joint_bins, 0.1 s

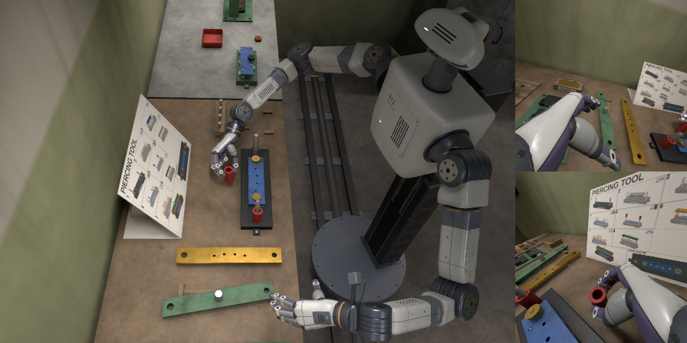R joints 42 54 -63 86 111 -25 7, 588 -192 70, -7 76 -65, 100 9 0, 27, tips 14 26 124, 23 67 125, 6 68 125, -10 42 56, -22 42 51. L joints 12 44 13 100 82 -72 24, 544 341 227, 7 -77 -64, -100 -9 0, 96, tips 15 12 123, 21 -106 124, 4 -106 125, -13 -107 122, -28 -104 102. Torso joints 733. Base. Camera 788 676 1219, -21 -58 -79, -96 28 4

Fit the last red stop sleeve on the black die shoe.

132 138 122 141 119 134 145 32 128 128 128 128 128 128 128 128 128 128 128 128 128 128 128 128 128 128 128 128 128 128 255 128 128 128 128 128 128 128 128 128 128 128 128 128 128 128 128 128 128 128
